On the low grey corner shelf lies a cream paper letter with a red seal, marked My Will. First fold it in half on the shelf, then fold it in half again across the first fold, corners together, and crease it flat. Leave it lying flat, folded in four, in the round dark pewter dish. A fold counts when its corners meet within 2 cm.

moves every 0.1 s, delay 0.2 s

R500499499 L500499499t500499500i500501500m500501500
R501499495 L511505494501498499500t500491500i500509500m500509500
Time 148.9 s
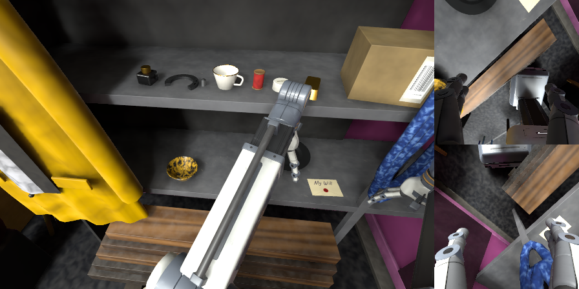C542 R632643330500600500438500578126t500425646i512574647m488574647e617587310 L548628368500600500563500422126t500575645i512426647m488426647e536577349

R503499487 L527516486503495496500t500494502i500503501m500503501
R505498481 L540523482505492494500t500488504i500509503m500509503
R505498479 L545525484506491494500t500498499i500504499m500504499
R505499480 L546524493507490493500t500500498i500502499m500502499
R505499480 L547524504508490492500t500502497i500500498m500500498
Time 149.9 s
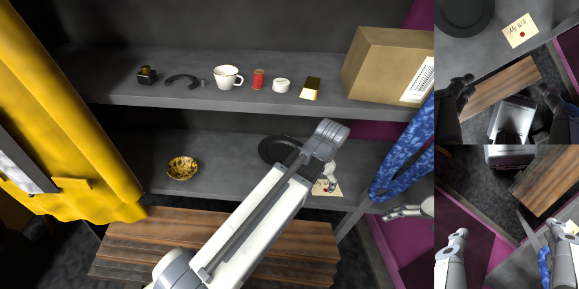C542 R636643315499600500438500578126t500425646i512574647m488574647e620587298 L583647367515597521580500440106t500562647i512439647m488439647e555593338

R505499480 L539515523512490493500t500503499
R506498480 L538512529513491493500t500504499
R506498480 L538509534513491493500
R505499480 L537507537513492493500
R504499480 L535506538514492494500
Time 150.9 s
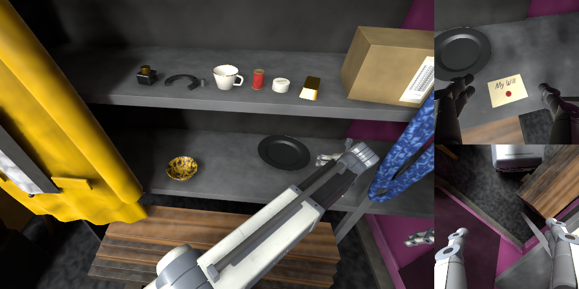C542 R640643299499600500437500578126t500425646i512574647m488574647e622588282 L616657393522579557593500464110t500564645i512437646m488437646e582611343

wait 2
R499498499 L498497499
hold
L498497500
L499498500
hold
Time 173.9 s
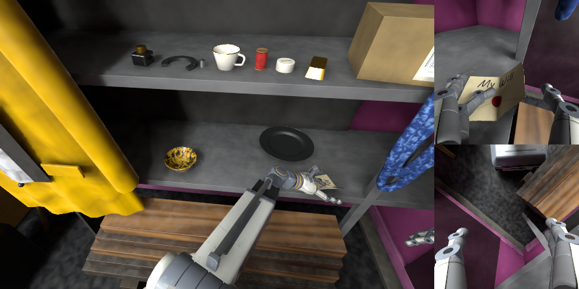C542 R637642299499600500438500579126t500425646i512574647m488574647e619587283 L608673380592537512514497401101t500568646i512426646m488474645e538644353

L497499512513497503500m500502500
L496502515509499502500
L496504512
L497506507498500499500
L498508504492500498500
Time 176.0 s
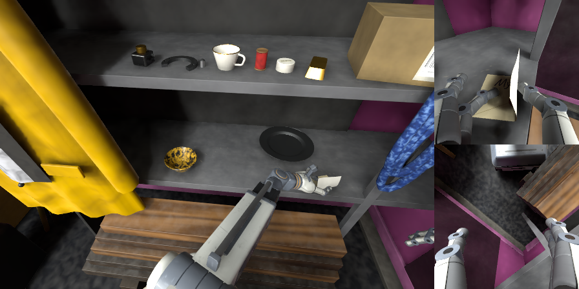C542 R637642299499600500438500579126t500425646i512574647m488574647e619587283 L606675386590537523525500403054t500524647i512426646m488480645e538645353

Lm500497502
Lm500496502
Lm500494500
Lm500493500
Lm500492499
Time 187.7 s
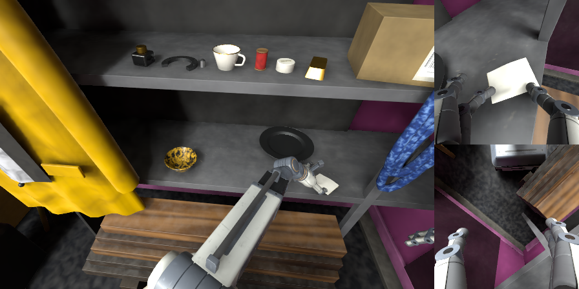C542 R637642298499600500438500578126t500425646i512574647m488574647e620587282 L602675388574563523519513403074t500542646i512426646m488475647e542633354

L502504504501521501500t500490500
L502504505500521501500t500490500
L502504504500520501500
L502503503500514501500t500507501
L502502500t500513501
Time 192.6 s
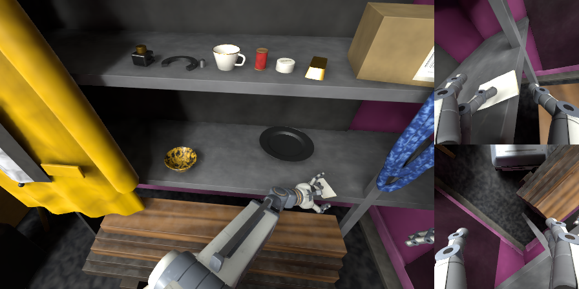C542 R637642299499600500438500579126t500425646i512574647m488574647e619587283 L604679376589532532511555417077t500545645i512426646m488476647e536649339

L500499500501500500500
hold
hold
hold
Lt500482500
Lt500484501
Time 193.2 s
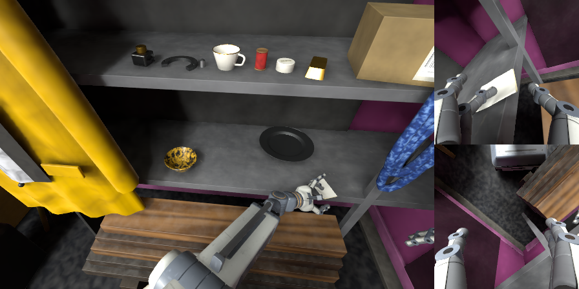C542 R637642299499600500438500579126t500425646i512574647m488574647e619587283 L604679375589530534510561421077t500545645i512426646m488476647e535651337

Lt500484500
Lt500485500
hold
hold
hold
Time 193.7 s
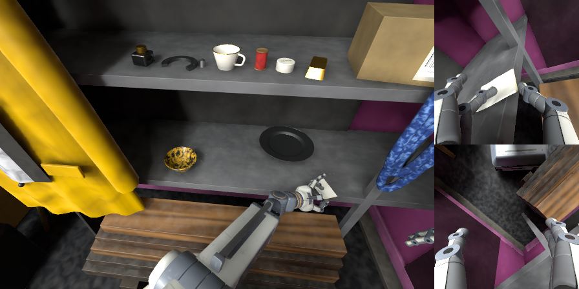C542 R637642299499600500438500579126t500425646i512574647m488574647e619587283 L604679375589530534510560421054t500523646i512426646m488476647e535651337

hold
hold
L500497500492500499500
L500495500484500498500
L499495500480500497500
L499495500480500497500
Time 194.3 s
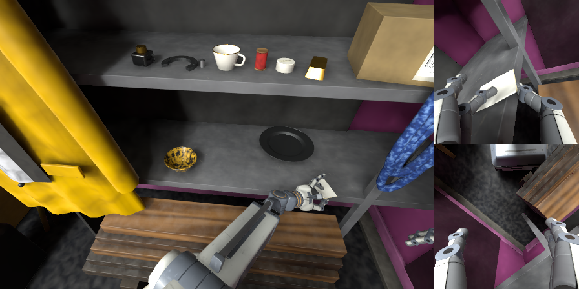C542 R637642299499600500438500579126t500425646i512574647m488574647e619587283 L604679375590531532510555417050t500518646i512426646m488477647e535651337

L499495501480500497500t500499500
L500495502480500498500
L500495504480500498500
L500495505480500497500
L500496507479500497500
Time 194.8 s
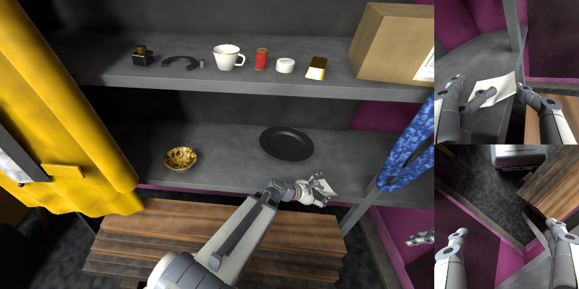C542 R637642299499600500438500579126t500425646i512574647m488574647e619587283 L604676376591536520512524404049t500517646i512426646m488476647e535646344

L500496509479500497500m500503499
L501497511480500497500m500503499
L501497510481500497500
L501497506488500498500m500498502
L500498502495500499500m500494503
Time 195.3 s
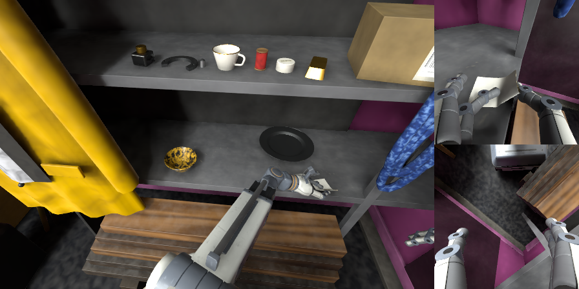C542 R637642299499600500438500579126t500425646i512574647m488574647e619587283 L604675380593537507512489401046t500517646i512426646m488482645e535645354

L500499500m500496502
Lm500496501
Lm500494500
Lt500480492m500492500
Lt500478490m500491500
Lt500480490m500491501
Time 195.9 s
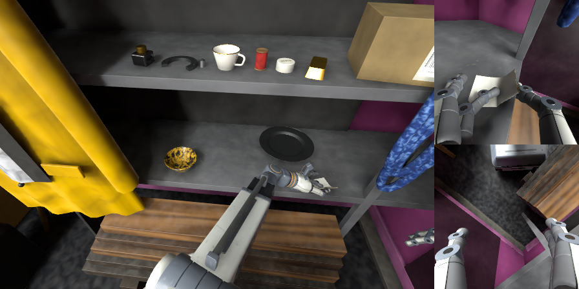C542 R637642299499600500438500579126t500425646i512574647m488574647e619587283 L604674381593537504512481403046t500516646i512426646m488480646e536645358

Lt500489494m500492502
Lm500495503
Lm500499502
Lm500502502
Lm500504502
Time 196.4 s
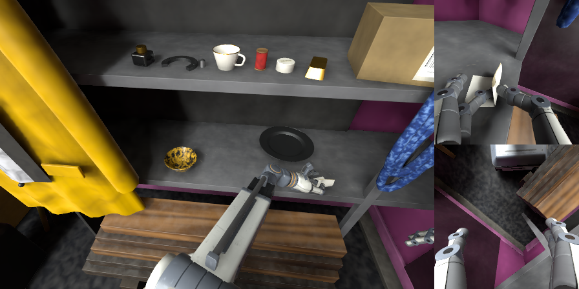C542 R637642299499600500438500579126t500425646i512574647m488574647e620587283 L604674381593537504512481403024t500492635i512426646m488476647e536645358

Lm500505501
hold
Lm500503498
Lm500498497
Lm500493498
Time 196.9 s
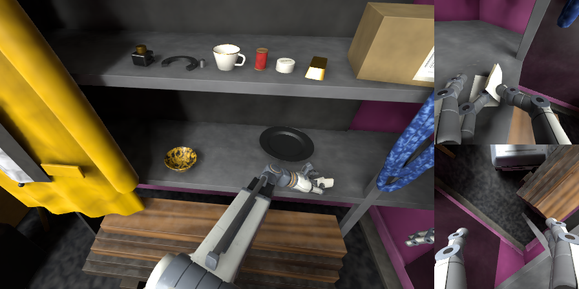C542 R637642299499600500438500579126t500425646i512574647m488574647e619587283 L604674381593537505512481403021t500492634i512426646m488481648e535645358

Lm500495499
Lt500506504m500497501
Lt500521510
Lt500519509m500499502
Lt500518506m500498503
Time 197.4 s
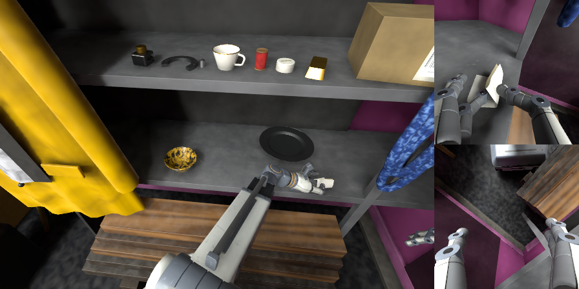C542 R637642299499600500438500579126t500425646i512574647m488574647e619587283 L604674381593537504512481403025t500495637i512426646m488480645e536645358

Lt500516503
Lt500516502m500496503
Lt500516501m500495502
Lm500493501
Lm500492499
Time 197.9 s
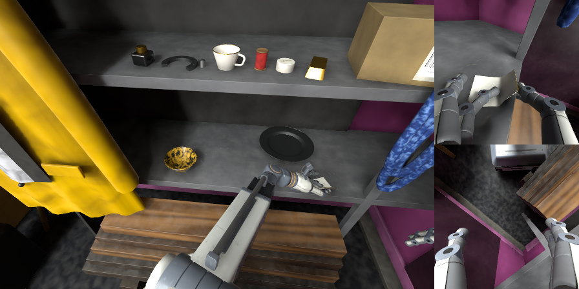C542 R637642299499600500438500579126t500425646i512574647m488574647e620587283 L604674381593537505512481403054t500524646i512426646m488480648e535645358

Lm500492498
Lm500492498
Lm500494499
Lm500497501
Lm500503503
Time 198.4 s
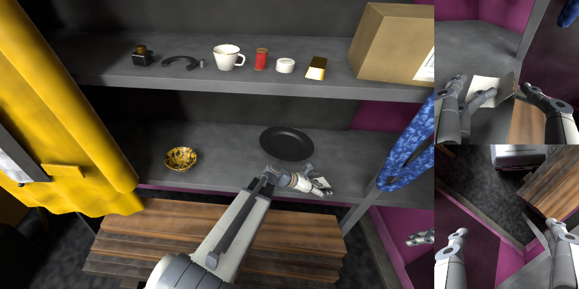C542 R637642299499600500438500579126t500425646i512574647m488574647e619587283 L604674381593537504512481403064t500532646i512426646m488476645e536645358

L500500499502500500500m500507502
L500501498508500501500m500507502
L501502497513500502500m500507502
L501501496516499502500m500504501
L501499497516498502500m500500501
L501496498514495502500m500494499
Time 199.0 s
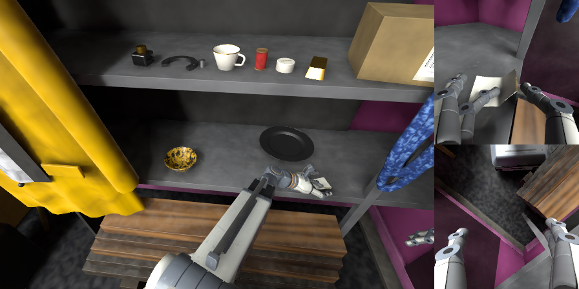C542 R637642299499600500438500579126t500425646i512574647m488574647e619587283 L604675381592537508513490401061t500532646i512426646m488482647e536645355

L500495501511492502500
L500497504506489502500m500496499
L500500506501488501500
L500503505497492499500
L499504502495497498500
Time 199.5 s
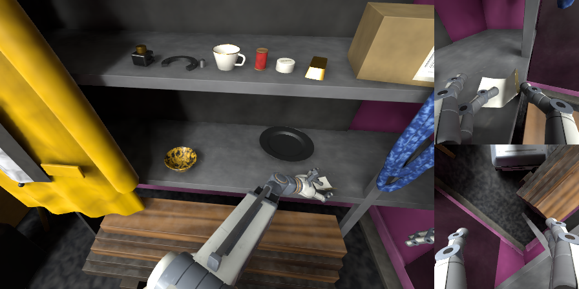C542 R637642299499600500438500579126t500425646i512574647m488574647e619587283 L605674381589537525522511403062t500532646i512426646m488479647e536644346

L499503501
L500500500498500499500
hold
hold
L500497497
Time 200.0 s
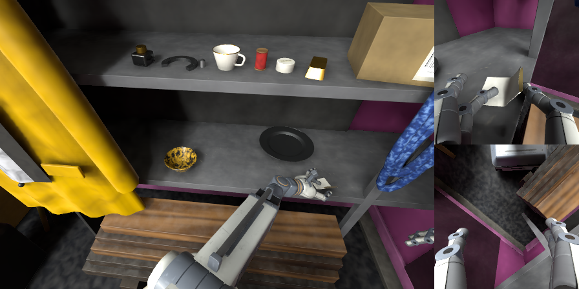C542 R637642299499600500438500579126t500425646i512574647m488574647e619587283 L605675383588537530529506405062t500532646i512426646m488479647e537645346

L501495496m500500499
L501497495
L500502496m500501500
L500503497m500500501
hold
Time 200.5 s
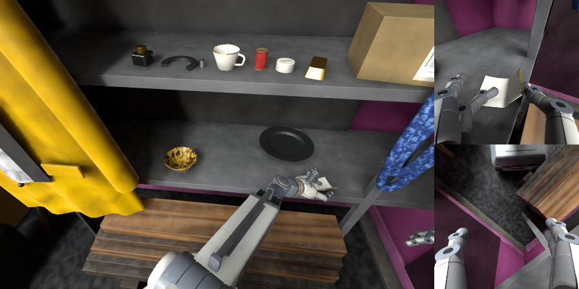C542 R637642299499600500438500579126t500425646i512574647m488574647e619587283 L605675382588537529529505405062t500532646i512426646m488479646e537644345

hold
hold
Lt500487501
Lt500479496m500501500
Lt500478494
Lt500479492m500502500
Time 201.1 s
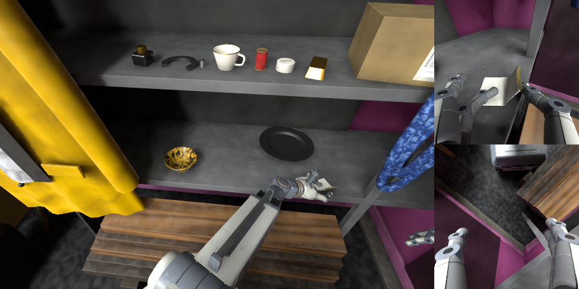C542 R637642299499600500438500579126t500425646i512574647m488574647e619587283 L605675381588537529530505405056t500525646i512426646m488478647e537645344

Lt500482493
Lt500484494
Lt500489495
hold
Lm500502499
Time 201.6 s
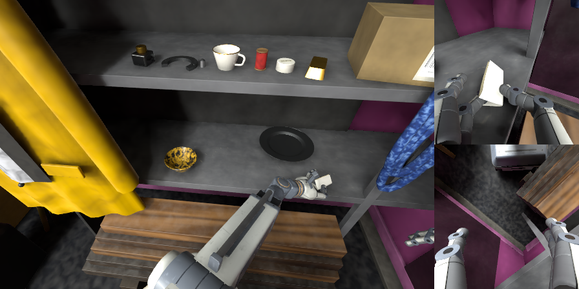C542 R637642299499600500438500579126t500425646i512574647m488574647e619587283 L605675381588537529530506405025t500495636i512426646m488479647e537645344

hold
hold
L499499501493499498500
L499497503486497495500
L499497505482496494500m500501500
L499497505483496494500m500501501
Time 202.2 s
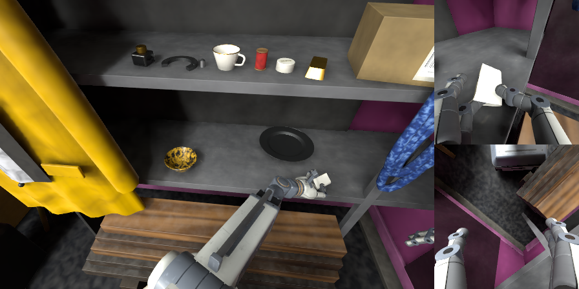C542 R637642299499600500438500579126t500425646i512574647m488574647e619587283 L605675382588537528530500405022t500491634i512426646m488479646e537645345

L499498503489498496500m500499502
L499499501495499498500m500497502
Lm500495502
Lm500493501
Lm500492500
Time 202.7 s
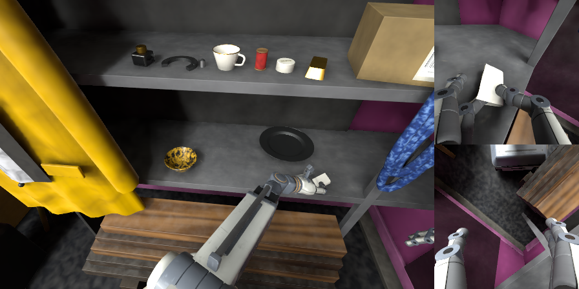C542 R637642299499600500438500579126t500425646i512574647m488574647e620587283 L605674383590536525534480408021t500491634i512426646m488481647e537644348

Lm500491500
Lt500514510
Lt500520510
Lt500521509m500496501
Lt500519505m500498501
Lt500519504m500500502
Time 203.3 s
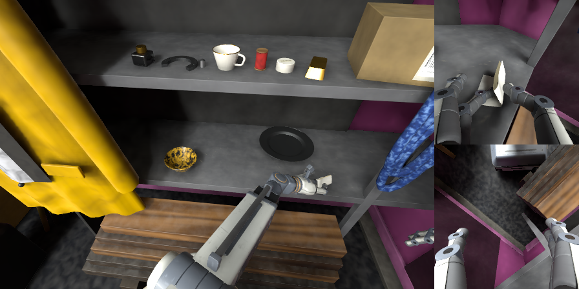C542 R637642299499600500438500579126t500425646i512574647m488574647e619587283 L605674383590536525534480408037t500506643i512426646m488476646e537644348

Lt500518502m500502502
Lt500518501m500503502
L500500500t500517499m500503501
Lt500517499
Lt500512498m500501498
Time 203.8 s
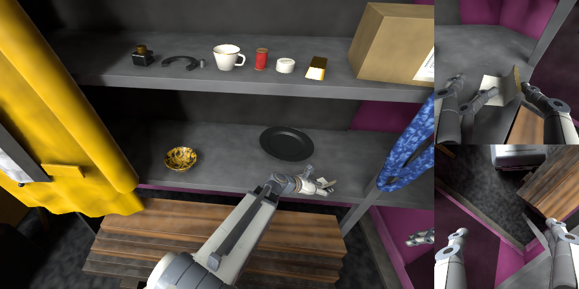C542 R637642299499600500438500579126t500425646i512574647m488574647e620587283 L605674383590536525534480408064t500534647i512426646m488480648e537644348

Lt500507499m500498498
Lm500496498
Lm500497500
hold
L499499500501500500500m500498502
L500497499507501503500m500497502
L500495498513502505500m500497502
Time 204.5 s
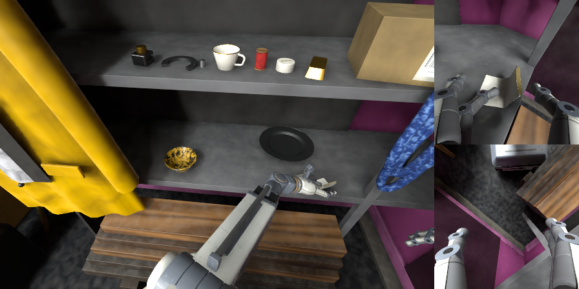C542 R637642299499600500439500579126t500425646i512574647m488574647e619587283 L605674383590537525534480408078t500548646i512426646m488480646e537644348

L500493497518502506500m500498501
L500494499519502506500m500500499
L500497504517501506500m500501499
L500501509514500505500
L500506508506500503500
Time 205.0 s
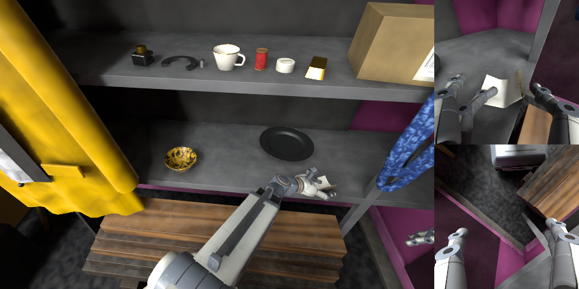C542 R637642299499600500438500579126t500425646i512574647m488574647e619587283 L605673383588537531532503405079t500548646i512426646m488478647e537643345

L500509504499500500500
L499506501491500497500
L498501501487500495500
L499498501489500496500
Lm500501500
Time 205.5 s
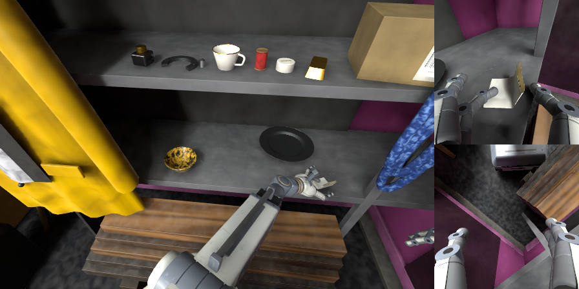C542 R637642299499600500438500579126t500425646i512574647m488574647e619587283 L605676386587537533532510406079t500548646i512426646m488478647e538645346

Lm500502500
hold
Lm500503499
Lt500481500m500500499
Lt500485502m500499500
Lt500484501m500500501
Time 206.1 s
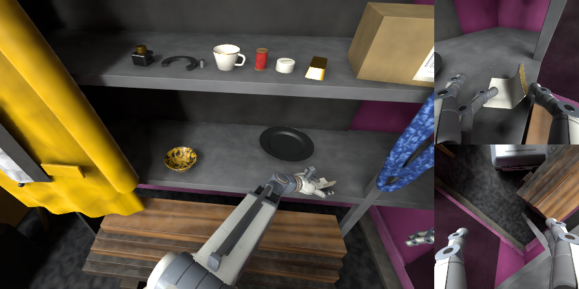C542 R637642299499600500438500579126t500425646i512574647m488574647e620587283 L605675386588537530532500405078t500548646i512426646m488479647e538645348

Lt500485500m500501501
Lt500484499
Lt500484498
Lt500484497m500502500
Lt500487498
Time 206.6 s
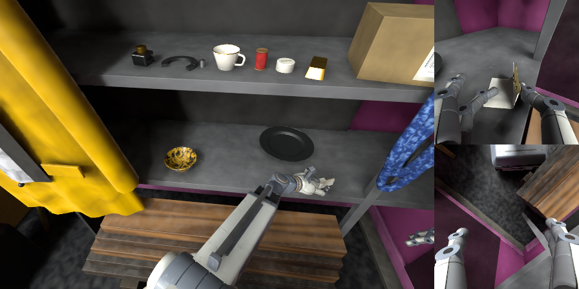C542 R637642299499600500438500579126t500425646i512574647m488574647e619587283 L605675386588537530532500405051t500521646i512426646m488479647e538645348

hold
Lm500501499
hold
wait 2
Lt500513501
hold
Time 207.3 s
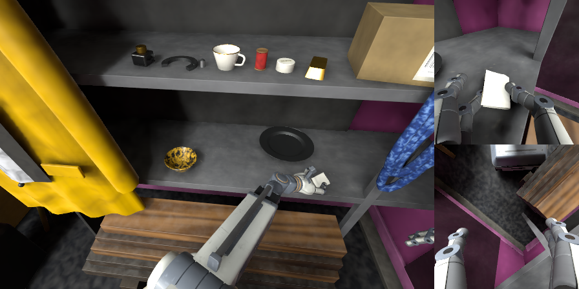C542 R637642299499600500438500579126t500425646i512574647m488574647e619587283 L605675386588537530532500405036t500506644i512426646m488479646e538645348

Lt500514501m500501500
Lt500515501m500501501
Lt500516501
Lt500516500
hold
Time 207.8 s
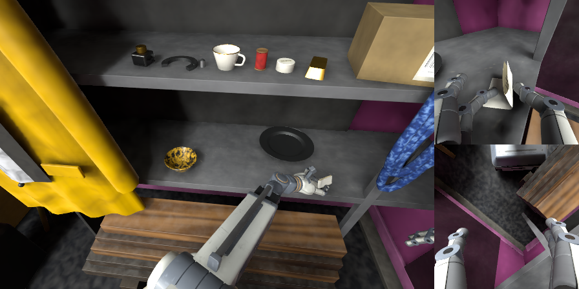C542 R637642299499600500438500579126t500425646i512574647m488574647e619587283 L605675386588537530532500405053t500522646i512426646m488479646e538645348

hold
hold
Lt500501500m500500499
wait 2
Lm500500499
L499496500
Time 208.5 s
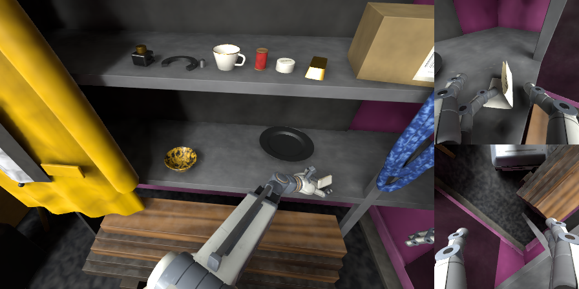C542 R637642299499600500438500579126t500425646i512574647m488574647e619587283 L605675386588537530532500405069t500538646i512426646m488479646e538645348

L499488500499500500500m500500501
L497485502496502498500m500500501
L496491505491504497500
L496501507488504496500
L498508504487502496500
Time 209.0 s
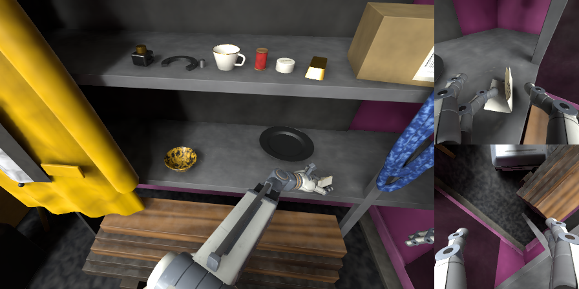C542 R637642299499600500438500579126t500425646i512574647m488574647e619587283 L604672387589537527530496405069t500538646i512426646m488478647e537642349

L499508502489500496500
L499504500
hold
hold
Lm500499501
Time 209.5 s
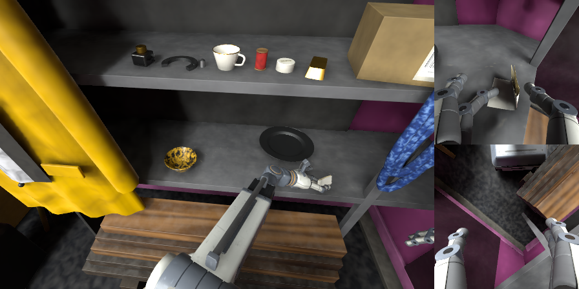C542 R637642299499600500438500579126t500425646i512574647m488574647e620587283 L603674388591536519527479406069t500538646i512426646m488479646e535645356

Lm500498501
Lt500484500
Lt500485501
Lt500485500m500497501
Lt500484498
Lt500484497
Lt500484497m500496500
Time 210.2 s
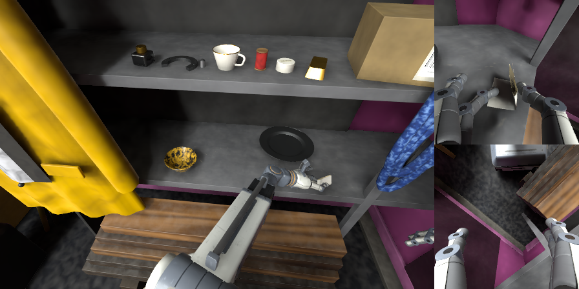C542 R637642299499600500438500579126t500425646i512574647m488574647e619587283 L603674388591536519527479406053t500522646i512426646m488479647e535645356

hold
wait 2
Lm500497501
hold
Lm500498502
hold
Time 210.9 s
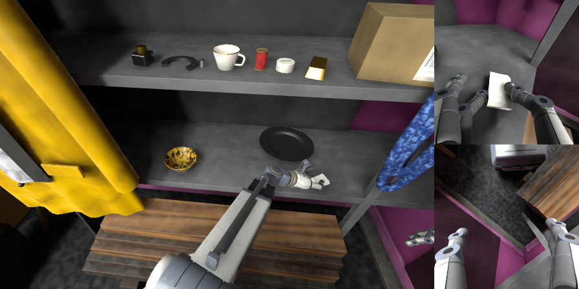C542 R637642299499600500438500579126t500425646i512574647m488574647e619587283 L603674388591536519527479406034t500504643i512426646m488479647e535645356

hold
L500501499506500503500m500498502
L501502498513500505500m500498501
L501503497517500506500
L501503496517500506500m500497500
L501504497518500507500m500496499
L501504497517500507500m500495499
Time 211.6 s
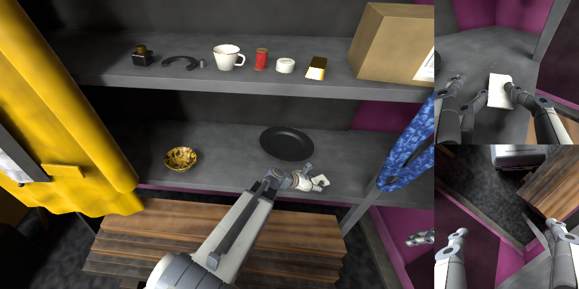C542 R637642299499600500438500579126t500425646i512574647m488574647e620587283 L604675388589538525528497404034t500504643i512426646m488480647e536645353

L500503498512500504500m500495499
Lm500495500
Lm500497501
Lm500500502
Lm500504502
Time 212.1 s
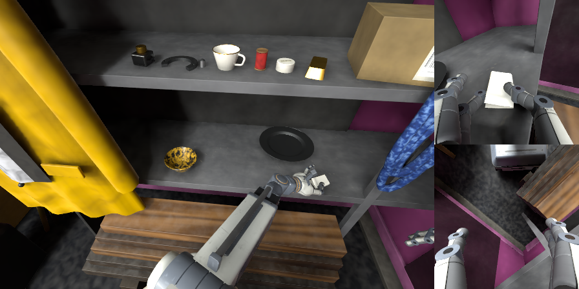C542 R637642299499600500438500579126t500425646i512574647m488574647e619587283 L604676387587538532528517405036t500504643i512426646m488476646e537645348

L500500500503500502500m500507502
L500501500509500505500m500508501
L501503500514500507500m500509500
L501505499517499508500m500508498
L501505499514499507500m500504497
L500503499508500504500m500497498
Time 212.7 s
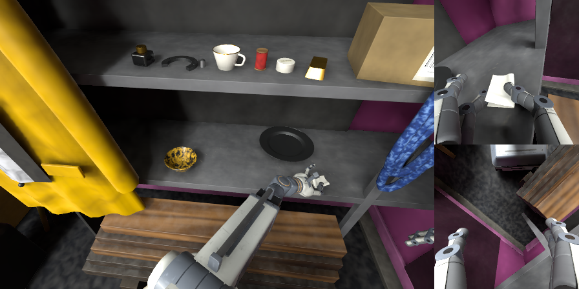C542 R637642299499600500438500579126t500425646i512574647m488574647e620587283 L604677387584539538526531409033t500504643i512426646m488481648e538645346

L500502500m500493498
Lm500495498
Lm500499500
Lm500502501
Lm500485501
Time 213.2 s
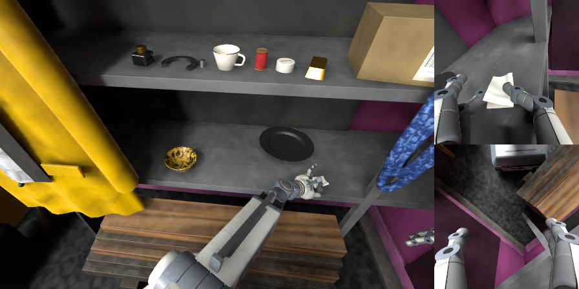C542 R637642299499600500438500579126t500425646i512574647m488574647e619587283 L604677387582538542525541412033t500502642i512426646m488477646e539646343

Lm500483502
Lm500483502
Lm500482500
Lm500484500
Lm500487500
Lm500491500
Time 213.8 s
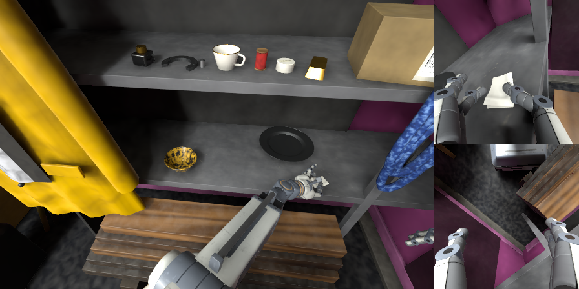C542 R637642299499600500438500579126t500425646i512574647m488574647e619587283 L604678387582538542525541412045t500502642i512426646m488454648e539646343

Lm500492500
Lm500493500
Lm500494500
Lm500494500
Lm500494499
Lm500494499
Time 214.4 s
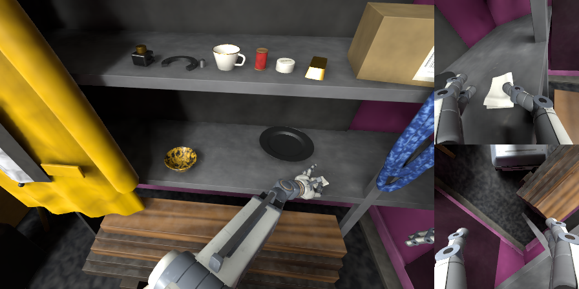C542 R637642299499600500438500579126t500425646i512574647m488574647e619587283 L604678387582538542525541412053t500502642i512426646m488437648e539646343

Lm500494499
L500494499m500495499
L499489498m500495499
L493488495
L486492494
L484498495
